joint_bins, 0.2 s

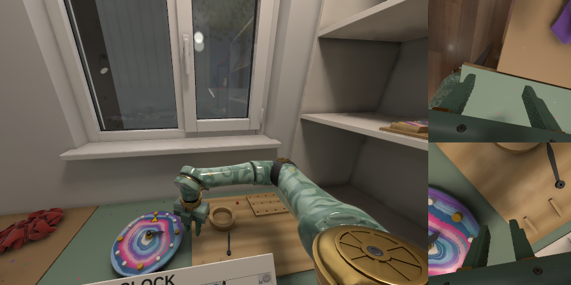R joints 83 62 -79 114 -135 107 84, 460 -295 108, 1 0 -100, -92 -39 -1, 30. L joints 92 44 -72 79 125 -124 -52, 585 306 182, 0 0 -100, 78 -63 -1, 70. Torso joints 259. Base. Camera 161 -70 574, 62 -70 -35, -75 -66 0

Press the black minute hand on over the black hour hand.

119 162 129 156 135 113 106 69 128 128 128 128 128 128 128 163 128 128 128 128
